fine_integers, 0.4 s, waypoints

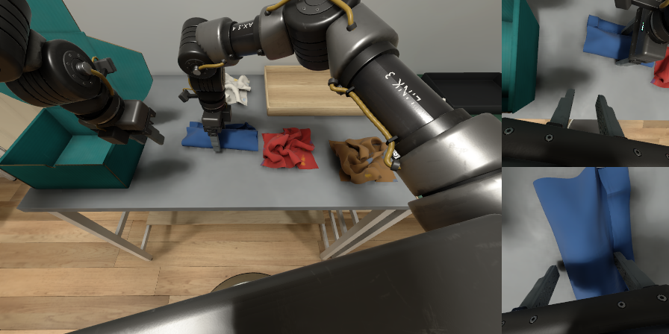R 590 -31 27, 0 -1 -100, 95 -32 0, 86. L 487 125 165, 29 -21 -93, -36 -93 10, 34. Base. Head -14 55. Camera 120 -17 514, 56 -14 -82, -24 -97 0
58985,-3127,2654,25447,18326,-14,8594,48696,12510,16460,28971,-5192,4845,3412,0,0,0,-2435,9610

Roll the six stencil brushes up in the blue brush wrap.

58966,-3105,1425,25447,18321,-2,8594,48707,12511,16449,28970,-5191,4842,3412,-3,0,0,-2433,9609
